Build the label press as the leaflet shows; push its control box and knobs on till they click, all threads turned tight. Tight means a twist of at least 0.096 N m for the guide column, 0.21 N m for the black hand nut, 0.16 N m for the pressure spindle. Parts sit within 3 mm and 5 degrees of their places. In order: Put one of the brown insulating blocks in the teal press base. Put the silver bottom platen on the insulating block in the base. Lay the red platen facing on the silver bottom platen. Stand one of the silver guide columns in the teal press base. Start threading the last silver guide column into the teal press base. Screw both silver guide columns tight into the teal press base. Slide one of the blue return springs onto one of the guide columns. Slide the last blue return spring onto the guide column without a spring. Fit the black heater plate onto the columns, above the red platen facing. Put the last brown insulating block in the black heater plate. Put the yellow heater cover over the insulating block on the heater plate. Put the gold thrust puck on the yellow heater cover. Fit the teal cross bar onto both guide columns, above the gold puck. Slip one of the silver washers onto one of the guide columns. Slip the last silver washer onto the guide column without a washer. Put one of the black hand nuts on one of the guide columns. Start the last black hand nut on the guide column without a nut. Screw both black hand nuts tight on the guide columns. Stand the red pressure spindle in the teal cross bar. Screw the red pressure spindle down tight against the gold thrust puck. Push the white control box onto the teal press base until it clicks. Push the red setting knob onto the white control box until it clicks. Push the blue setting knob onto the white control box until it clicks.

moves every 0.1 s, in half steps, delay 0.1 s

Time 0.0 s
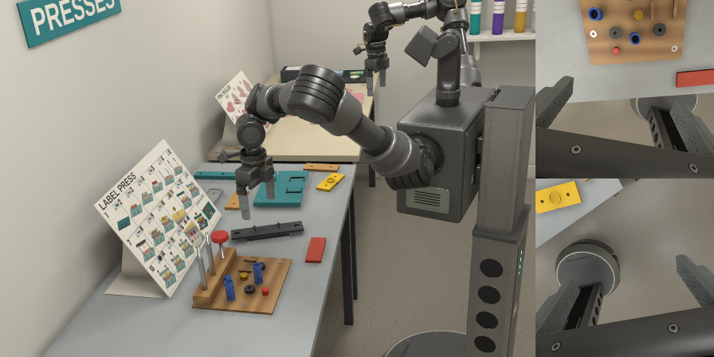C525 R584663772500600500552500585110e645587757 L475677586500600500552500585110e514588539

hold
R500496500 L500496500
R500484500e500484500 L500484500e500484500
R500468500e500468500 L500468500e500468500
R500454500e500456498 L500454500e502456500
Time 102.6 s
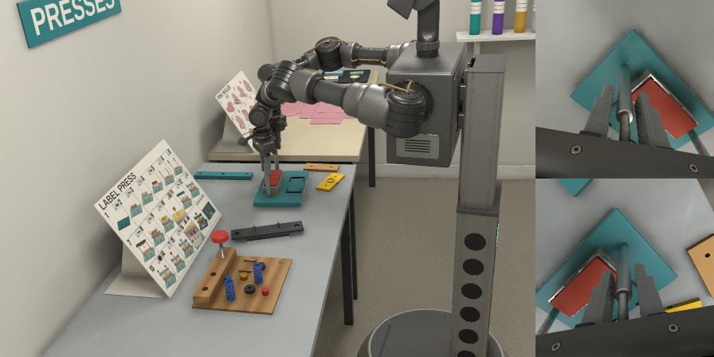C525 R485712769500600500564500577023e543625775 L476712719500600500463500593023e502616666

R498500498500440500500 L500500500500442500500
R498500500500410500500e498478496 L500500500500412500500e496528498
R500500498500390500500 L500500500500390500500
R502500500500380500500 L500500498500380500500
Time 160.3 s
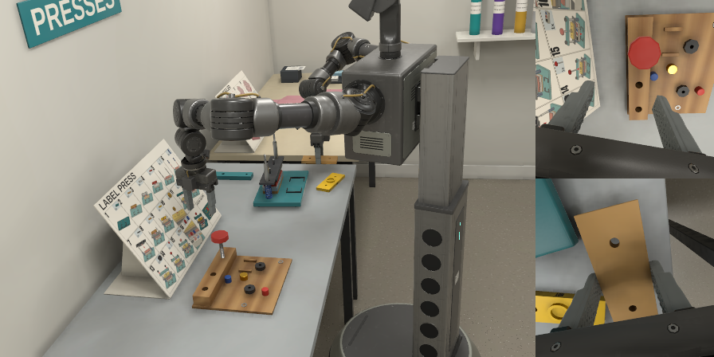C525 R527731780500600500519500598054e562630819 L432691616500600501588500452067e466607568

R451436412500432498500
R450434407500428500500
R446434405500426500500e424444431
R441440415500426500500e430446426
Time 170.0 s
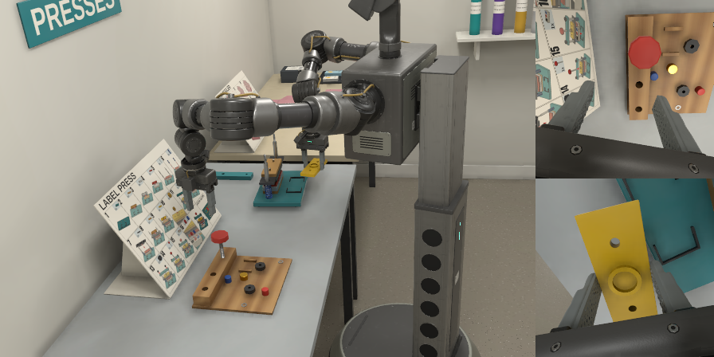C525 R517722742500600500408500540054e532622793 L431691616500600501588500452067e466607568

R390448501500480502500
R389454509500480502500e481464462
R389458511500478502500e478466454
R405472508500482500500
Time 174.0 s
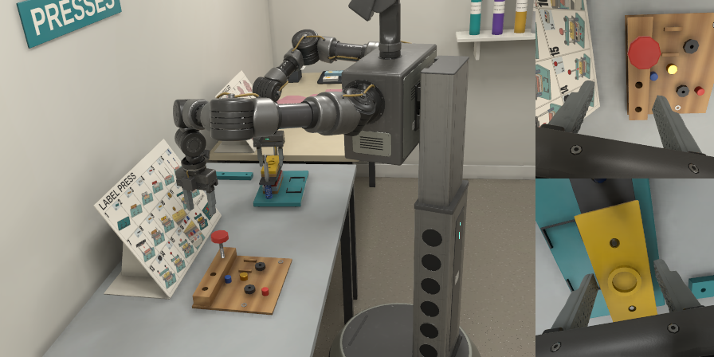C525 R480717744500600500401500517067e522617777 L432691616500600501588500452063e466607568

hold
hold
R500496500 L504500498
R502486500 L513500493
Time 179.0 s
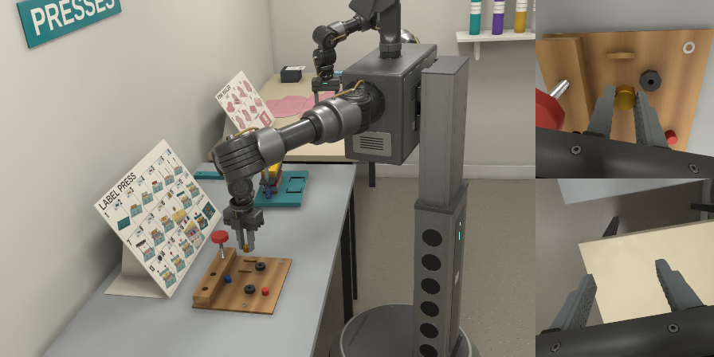C525 R541691816500600500401500517067e597602826 L461724618499600500588501452022e468629562

L528452617500498500500e432464617
L528452615
L528452615e452450636
L528450617500498498500e466438642
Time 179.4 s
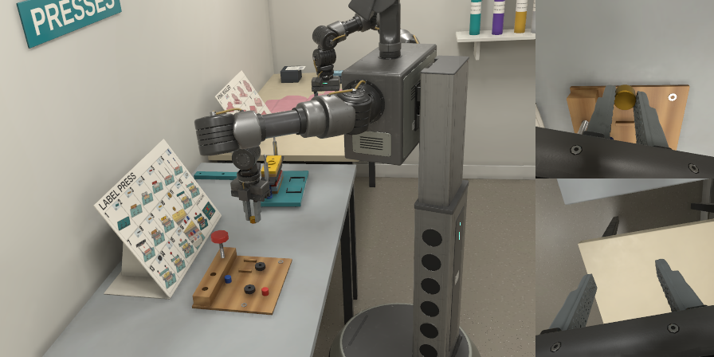C525 R541691816500600500401500517067e597602826 L467714643499600500588501453022e454622586

L526450617e479440633
L528450617e491450628
L528452615500498500500e500454622
L528450617e510454621
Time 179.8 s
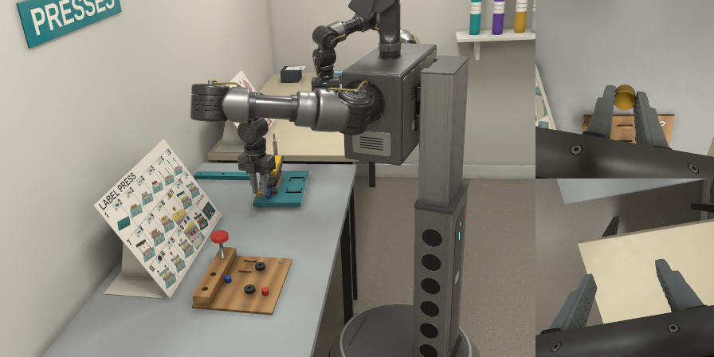C525 R541692816500600500401500517067e597602826 L473703667500600499589500454022e449611615

L526450617502498500500
L526452615502498500500
L528452615e535456603
L528452615500498500500e547444604
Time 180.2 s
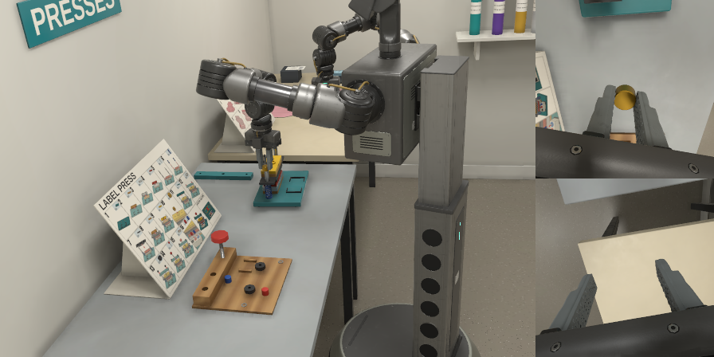C525 R541692816500600500401500517067e597602826 L478693692500600499589500455022e452602639

L526456619e553452603
L522470620502498500500e550478597
L514500622502498500500e548506598
L502530617
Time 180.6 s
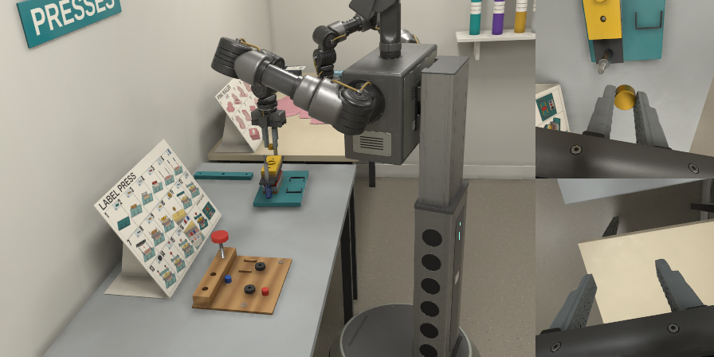C525 R541691816500600500401500517067e597602826 L483686714500600499590500456022e462593661

L493560608500498500500
L486578595
L486582575
L488574551
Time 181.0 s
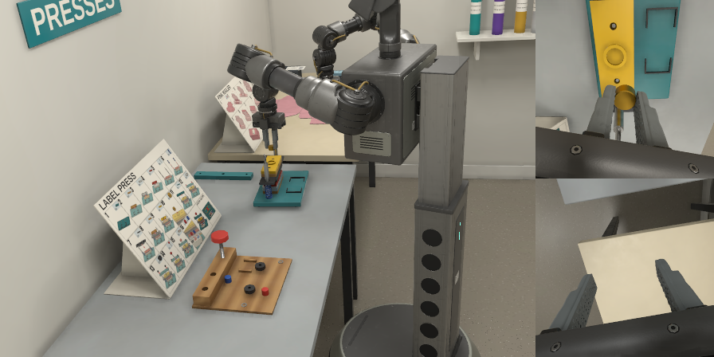C525 R541691816500600500401500517067e597602826 L482696737500600499590499457022e472603681

L492556525
L496538506
L498522498
L498508498
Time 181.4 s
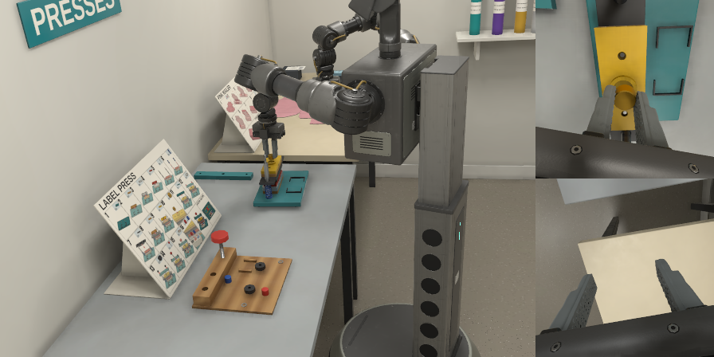C525 R541691816500600500401500517067e597602826 L481709744500600499590500457022e476613688

hold
hold
hold
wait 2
L500500496
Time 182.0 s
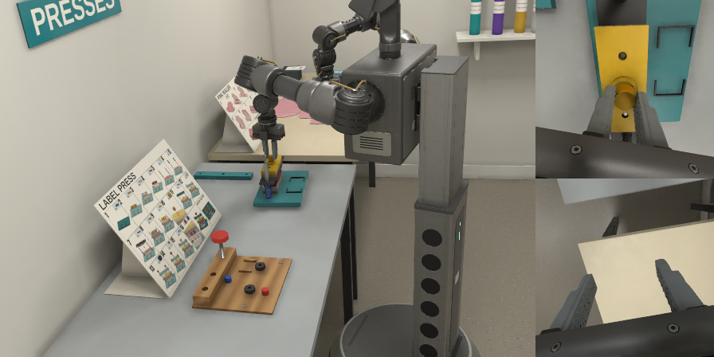C525 R541691816500600500401500517067e597602826 L481709744500600499590500457022e475614688

hold
hold
hold
L500500500502498500500
L500504500
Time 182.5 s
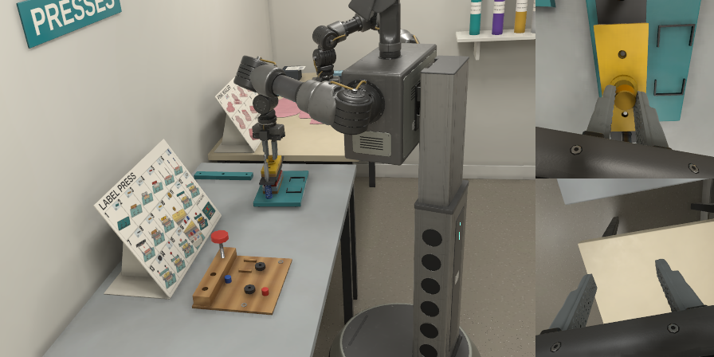C525 R541691816500600500401500517067e597602826 L481709744500600499591500458022e475614688

L498506502
L498508502
L500508500
L500508500
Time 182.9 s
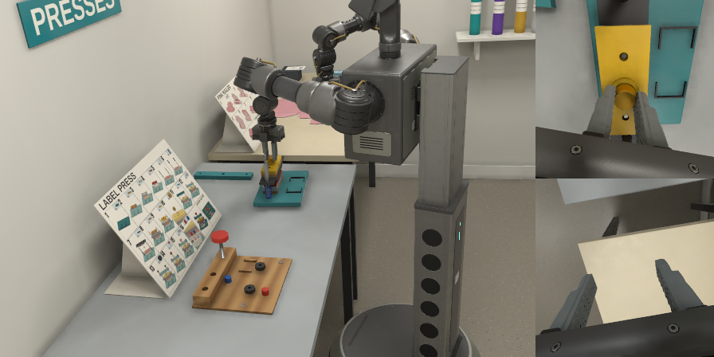C525 R541691816500600500401500517067e597602826 L480711744500600500591500458022e475615688

L500508500
L500508500
L500506500
hold
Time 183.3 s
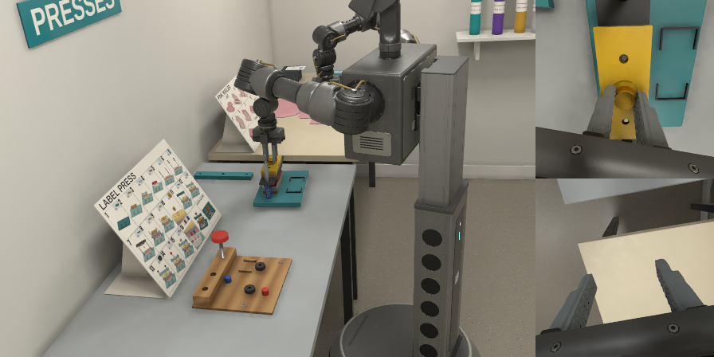C525 R541691816500600500401500517067e597602826 L480713744500600500591500458022e475616688

hold
L500502498500500500514
hold
hold
L500500500
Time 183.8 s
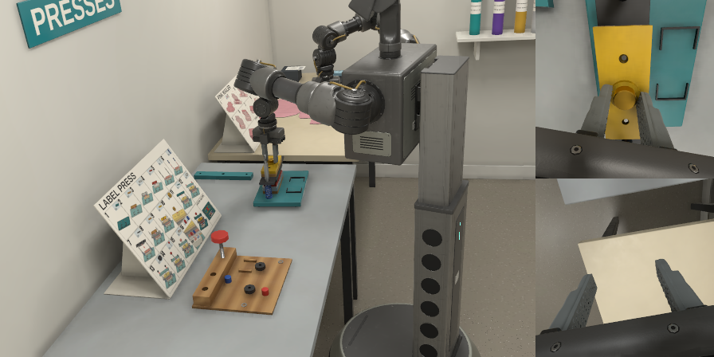C525 R541692816500600500401500517067e597602826 L480713744500600500591500458036e475617688

L500492500
L500480500
L499460492
L494440475
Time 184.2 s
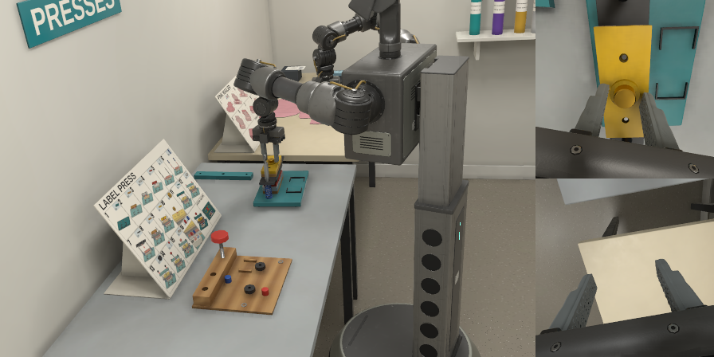C525 R541691816500600500401500517067e597602826 L480711744500600500591500458036e475615688

L488426451
L479422422
R500498498 L475432399500502498500
L472442387e449448393
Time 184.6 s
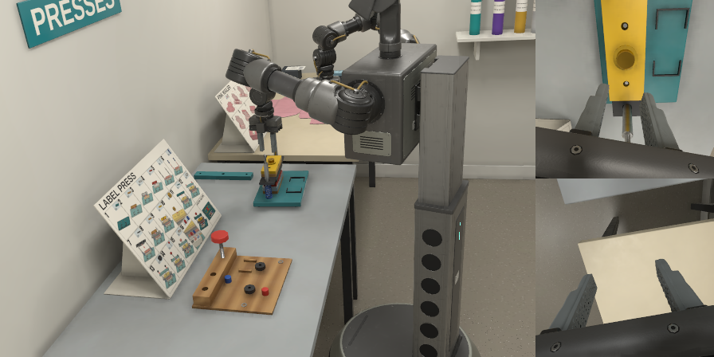C525 R541692816500600500401500517067e597602826 L478697735499600500591501458036e469605678

L472458381e453458388
L470474377e458470384
L471490375498502500500
L469496373
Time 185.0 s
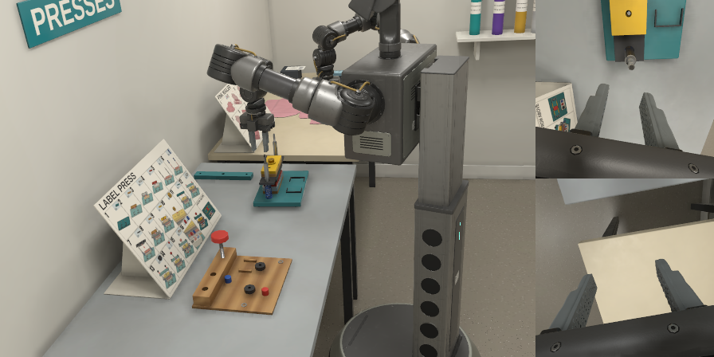C525 R541691816500600500401500517067e597602826 L472688710500600501591501458036e458596654

L469502371
L471506373
L471512373500502500500e489508373
L470516377e497512373
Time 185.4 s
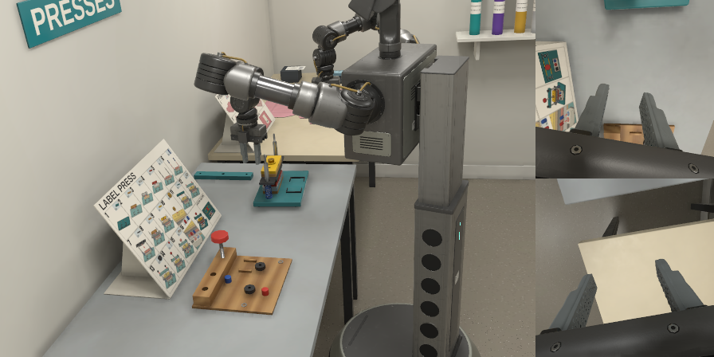C525 R541691816500600500401500517067e597602826 L466688684500600501590501457036e452596628

L474520383e504520382
L476522400e509524398
L481518422498502500500
L486512449
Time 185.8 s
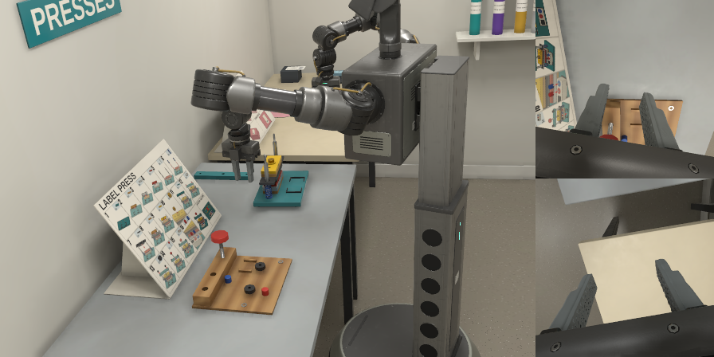C525 R541691816500600500401500517067e597602826 L460692660500600501590501456036e453600603

L494506471
L499504490
hold
hold
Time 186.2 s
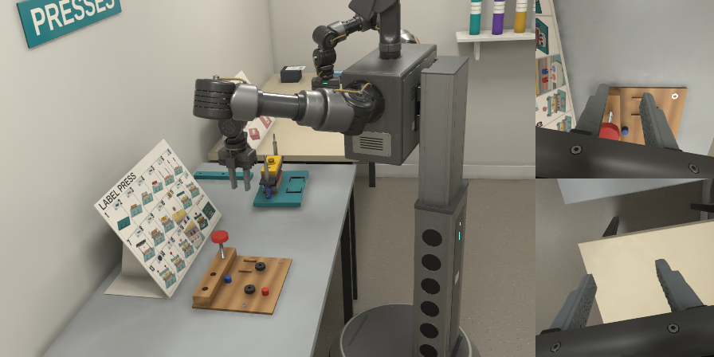C525 R541691816500600500401500517067e597602826 L458694652500600501589501455036e454603596

hold
hold
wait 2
L500498502
hold
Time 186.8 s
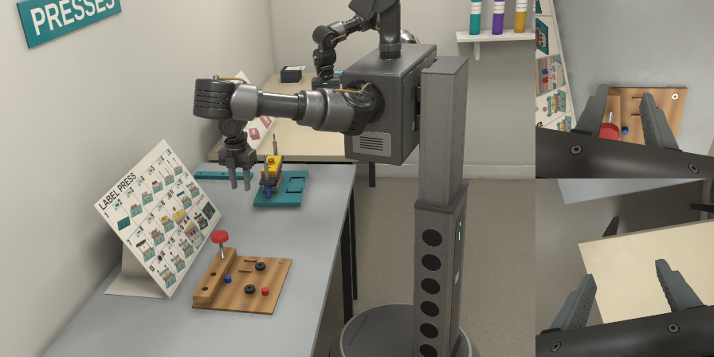C525 R541691816500600500401500517067e597602826 L458694652500600500589500455036e454603596

L500500500
hold
B500500501
B501500508
B503500521
R498500498 B505500537
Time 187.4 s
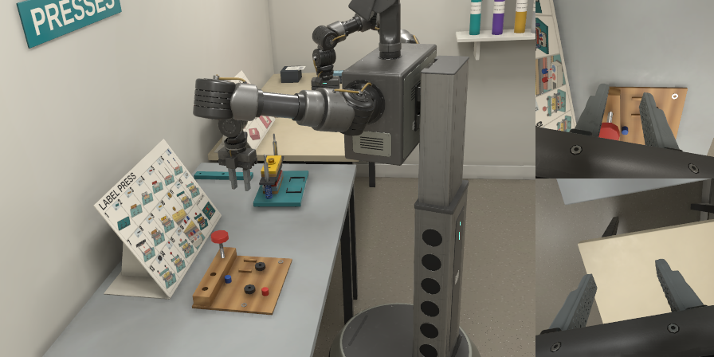C525 R540691816500600500401500516067e596602826 L459694652500600500590501456036e455603595

R494500497500498500500 L496502496 B506500550
R494498496 B508500560
L500500496 B509501567
B509501571
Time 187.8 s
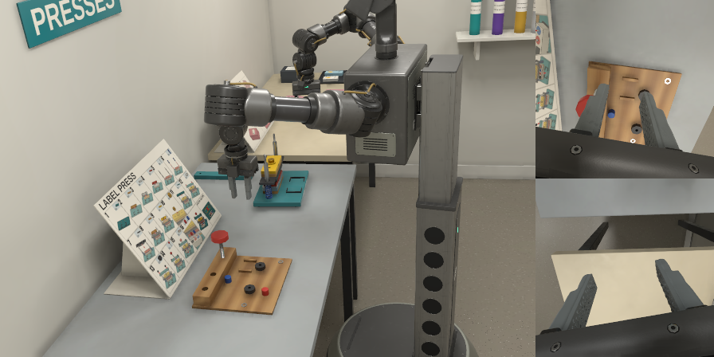C525 R517692809500600500400500501067e571602826 L460694634500600500595500469036e464603578

R500500500 B509501570
R500500500 L500500500500498500500 B508501566
B507501559
B506500548
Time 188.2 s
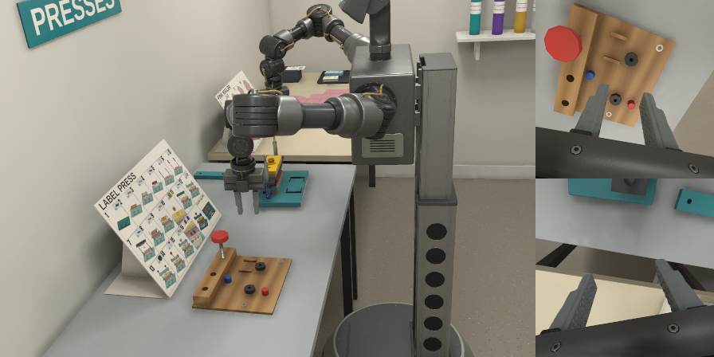C525 R489691794500600500402500483067e535602821 L466694612500600500599501487036e483603555

R504500502 B505500536
B502500522
R504500504 L502498504500502500500
R504500504 L502498504
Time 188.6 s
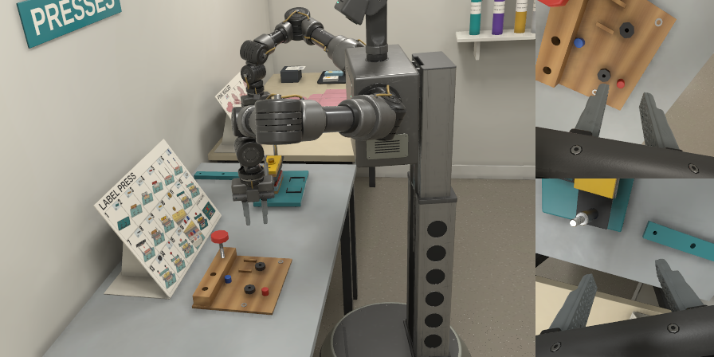C525 R470691780500600500405500469067e517602815 L472694597500600500600500502036e494603545

hold
hold
hold
hold
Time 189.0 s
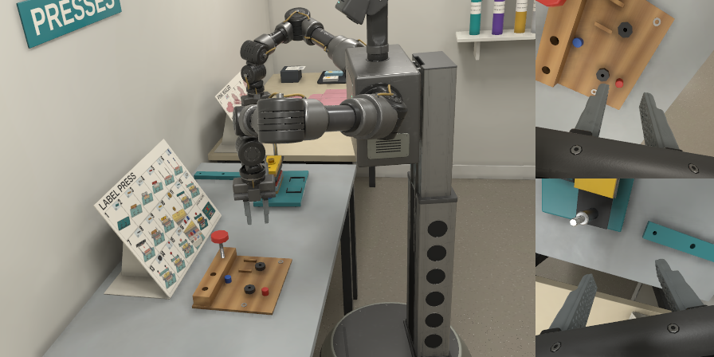C525 R471692781500600500405500469067e517602815 L472694597500600500600500501036e494603545

hold
hold
R492508501500494500491
R478520502500484500500
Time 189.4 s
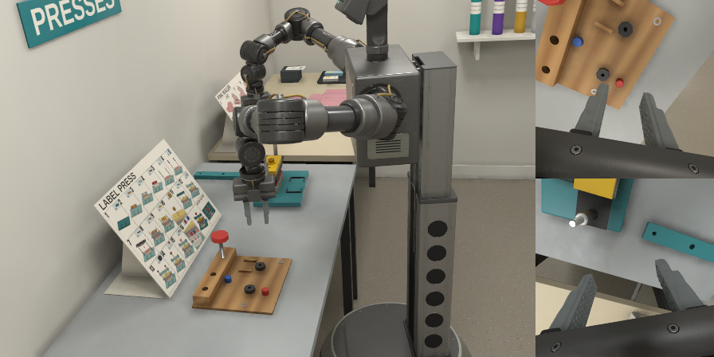C525 R471691780500600500405500469067e517602815 L472694597500600500600500501036e495603545

R457536504500470500500
R437552505500458500500
R421570507500444500500
R411580510500436500500e432554456
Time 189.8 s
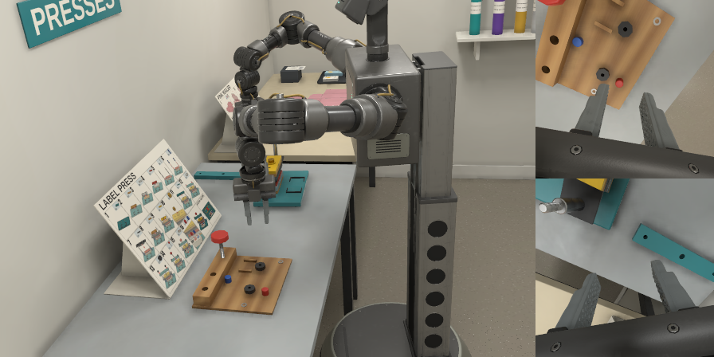C525 R465697781500600500411500455058e510605811 L473694597500600500600500501036e495603545

R403584510500432502500e428572450
R403584510500432502500e431578444
R413578509502438502500e437568438
R421572507502444502500e440562433
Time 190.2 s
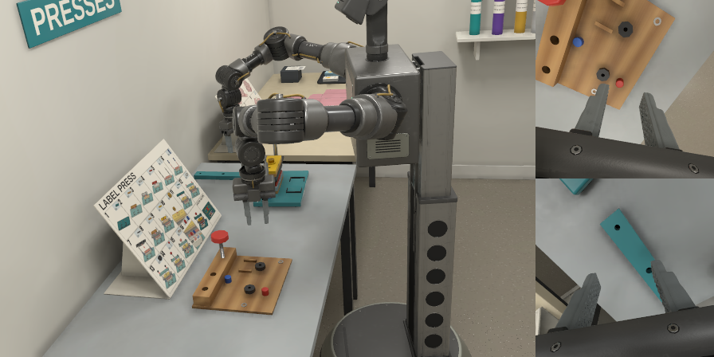C525 R443715783501600499444500417058e495618800 L472694597500600500600500501036e494602545

R439564507502458502500e455560440
R459560505500470502500e470556453
R482552502
R494536501
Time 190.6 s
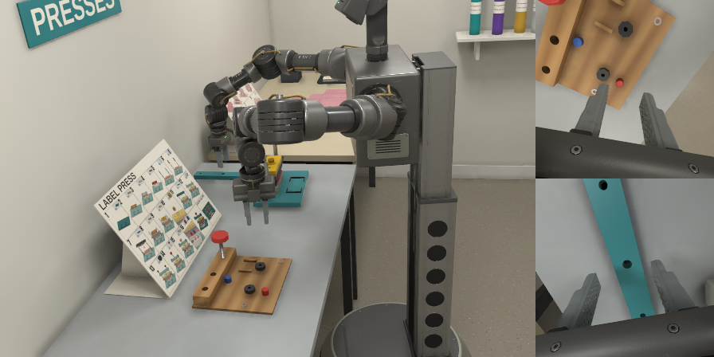C525 R431730784501600500474500403058e485631787 L472694597500600500600500501036e495603545

R500518500
hold
hold
R500500500500498500500
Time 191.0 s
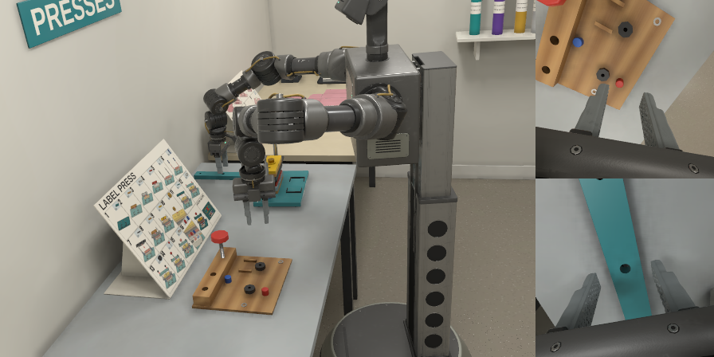C525 R430735784500600500475500403058e484635785 L472694597500600500600500501036e495603545

hold
hold
R500508502
R498518502
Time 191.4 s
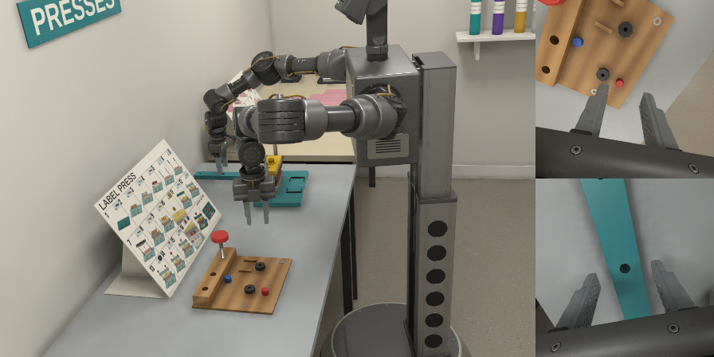C525 R430735784500600500476500403058e484635785 L472694597500600500600500501036e495603545

R498530502
R496534500
R498532500
R500522500
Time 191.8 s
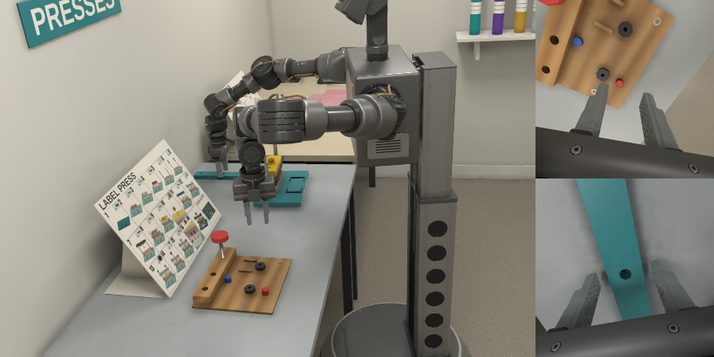C525 R429740784500600500476500403058e483639783 L472694597500600500600500501036e495603545

R502510500
R500502500
hold
hold
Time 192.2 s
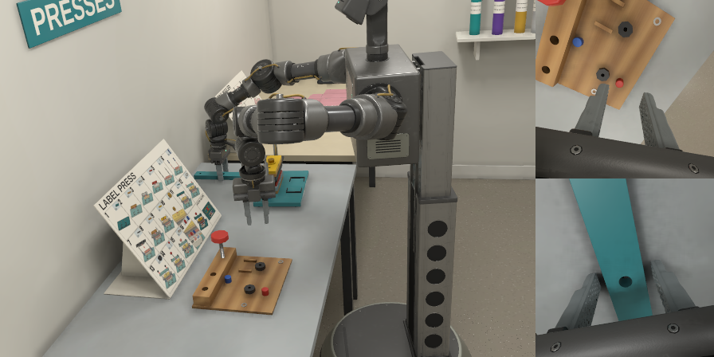C525 R429743785500600500476500403058e483642782 L472694597500600500600500501036e495603545

R500500500502500500460
R500500500502500500460
R500500500500500500460
R500498500500500500460
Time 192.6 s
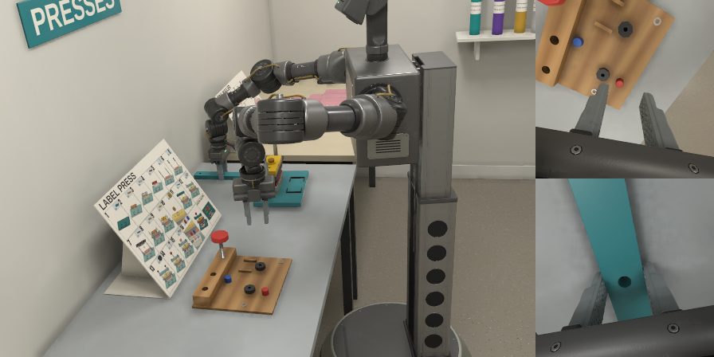C525 R429743784500600501476501403039e483642782 L472694597500600500600500501036e495603545

hold
hold
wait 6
R500484500
R502468498500502500500
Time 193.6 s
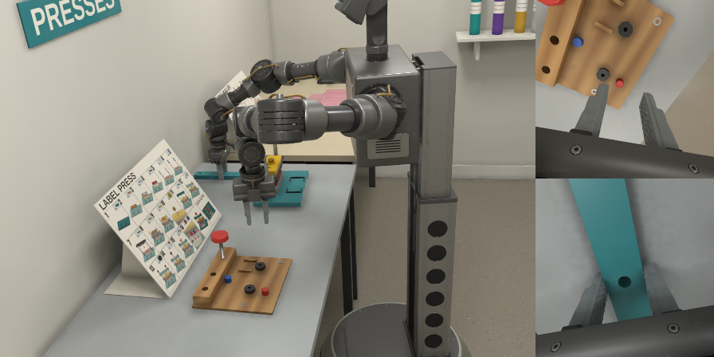C525 R429743785500600500476500403039e483642782 L472694597500600500600500501036e495603545

R509444493500508500500
R521426486500516500500
R537416471500530500500
R554418458498542500500
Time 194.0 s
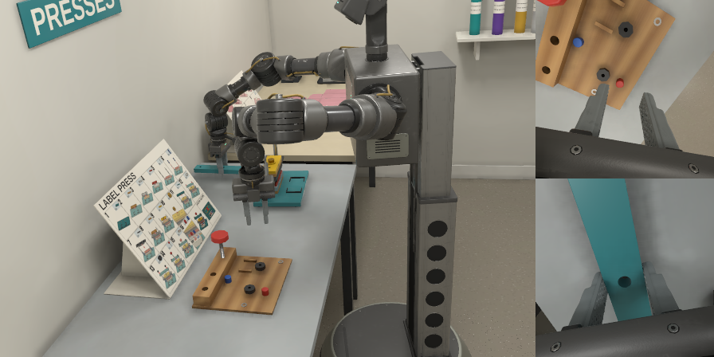C525 R431734783500600501471501404039e485634787 L472694597500600500600500501036e495603545

R565416449498552500500
R571410446498558500500e538452543
R573406442500560498500e531434531
R573408442500560498500e525422516
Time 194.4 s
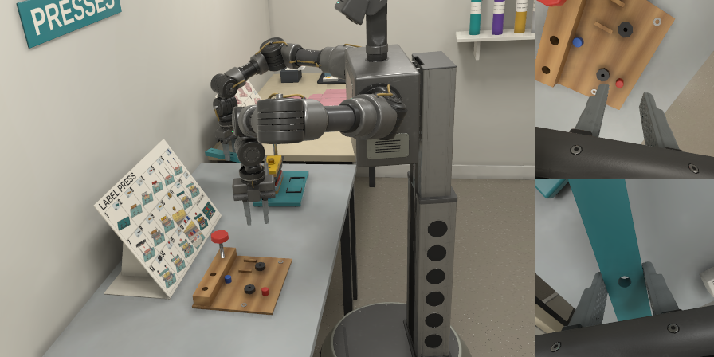C525 R443717774499600500439500421039e494624799 L472694597500600500600500501036e495603545

R573408440500560498500e523414508
R575408440498560498500e522420502
R577414440498562498500e522420496
R580420439498564498500e521432494
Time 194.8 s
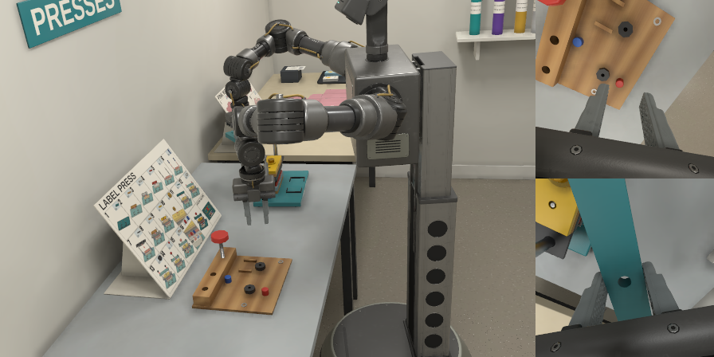C525 R458698762500600501411500454039e499608801 L472694597500600500600500501036e495603545

R580446439500564498500e511444487
R575472440500562498500e502456480
R565498449498552498500e494476479
R547514464498538498500
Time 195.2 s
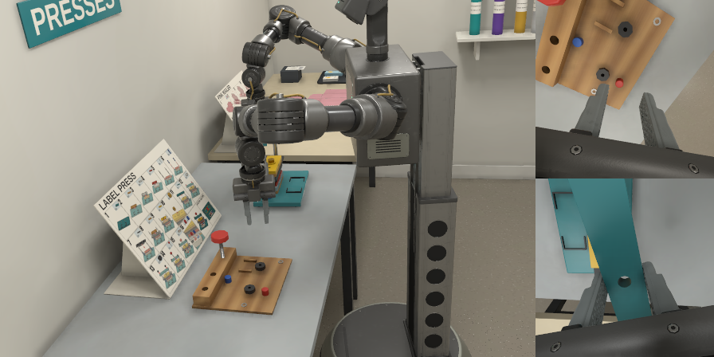C525 R474686749500600501400500499039e501595799 L472694597500600500600500501036e495603545

R526526480498522498500
R511526491
R502516498
hold
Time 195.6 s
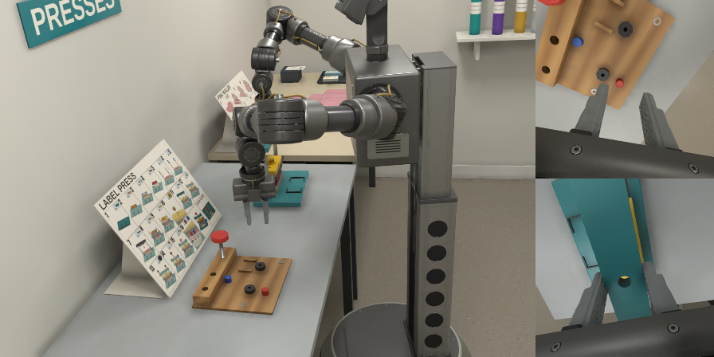C525 R480690744501600500402501517039e499597797 L472694597500600500600500501036e495603545

hold
R502496498
hold
R500500498
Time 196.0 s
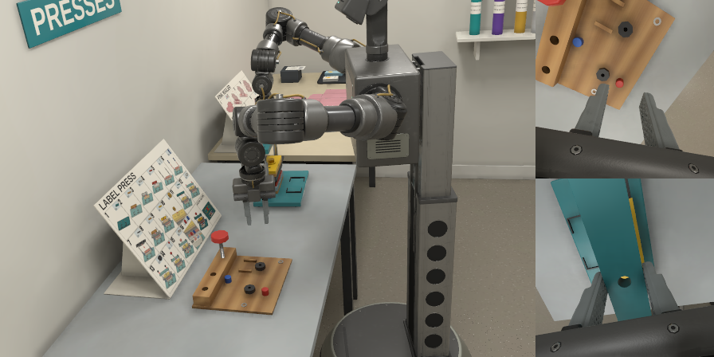C525 R481692744501600500402501517039e499598797 L472694597500600500600500501036e495603545

R500504498502500500500
R500508498
R502508498
R502508498
